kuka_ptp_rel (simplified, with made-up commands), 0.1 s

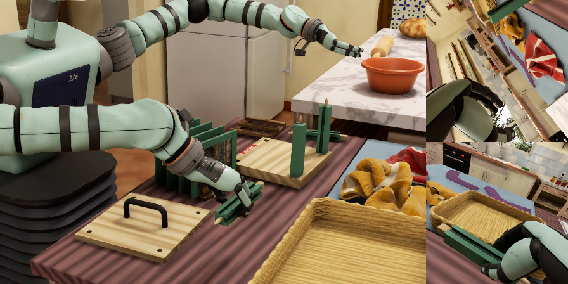R joints 98 70 -75 89 -110 53 -134, 680 -184 118, 2 44 -90, 100 -6 0, 18, tips 13 25 104, 17 55 105, 3 56 105. L joints 112 99 -105 75 -1 21 19, 691 535 241, 87 39 -29, -42 91 -4, 34, tips 12 -16 104, 18 -62 105, 3 -63 105. Torso joints 129. Base. Camera 1039 -939 564, -43 82 -37, 88 47 0

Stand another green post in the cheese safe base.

R: PTP_REL {A1 0.07, A2 -0.22, A3 -0.06, A4 -0.20, A5 -0.05, A6 0.07, A7 -0.01}
R: GRIP(3.3)
R: SET_thumb({thumb_x -1.1, thumb_y 0.5, thumb_z 0.7})
L: PTP_REL {A1 -0.33, A2 -0.18, A3 0.16, A4 -0.37, A5 0.29, A6 0.24, A7 -0.34}
L: GRIP(33.8)
SET_base({forward 2.7, left 11.4, turn_left -0.01})
